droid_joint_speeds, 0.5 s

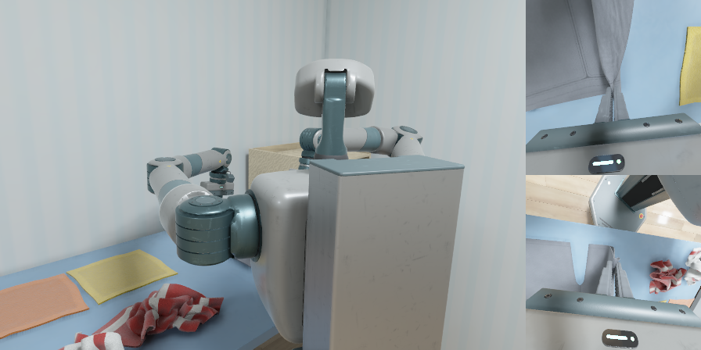R joints 104 35 -82 136 113 -78 75, 358 -68 184, -12 22 -97, -44 86 25, 8. L joints 92 11 -91 55 -91 98 -109, 748 110 73, -6 12 -99, -45 88 14, 5. Torso joints 602. Base. Camera -569 338 563, 93 -30 -22, -30 -95 1

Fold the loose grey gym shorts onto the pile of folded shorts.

[0.00, 0.00, 0.00, 0.01, 0.00, 0.01, 0.01, 0.96, 0.00, 0.02, 0.00, 0.04, 0.00, 0.00, 0.02, 1.00, 0.000, 0.164, -0.212, 0.001]
